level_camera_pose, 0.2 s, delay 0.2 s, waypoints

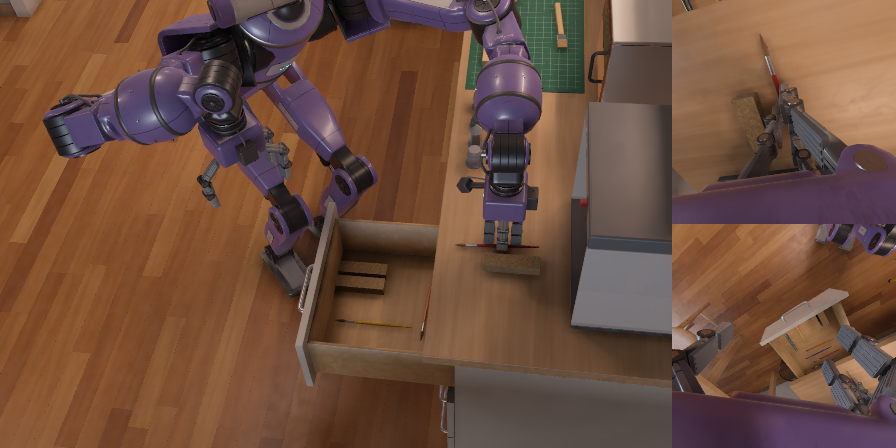R -296 1132 1022, 0 100 0, 82 0 57, 128. L 187 1349 1017, 0 100 -3, 18 3 98, 4. Camera 2124, -9 77 63, 99 11 0
R426783505500600500582500557128 L547837504500600497518503598004

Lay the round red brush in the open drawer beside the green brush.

L547836504499600497518503598007
